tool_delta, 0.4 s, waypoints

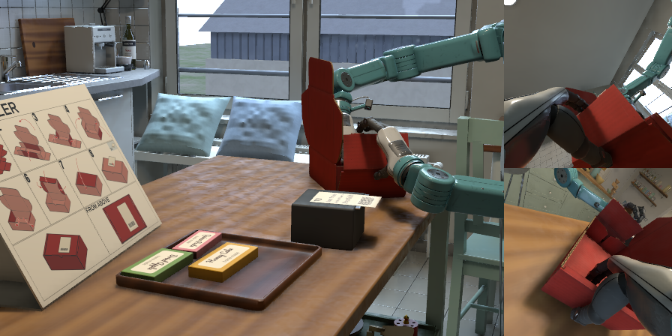R 231 383 1761, 0 100 4, 2 4 -100, 51, tips 15 14 125, 21 80 126, 4 80 126. L 255 293 1523, -34 34 88, 26 93 -26, 88, tips 15 5 124, 21 -98 125, 4 -98 125. Base. Camera 1253, 0 21 98, 100 0 0

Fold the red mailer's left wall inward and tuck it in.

R501497510503501500499t501501500i500499500m500501500 L507483516511500500496t501496501i500500500m500499500 B500500500
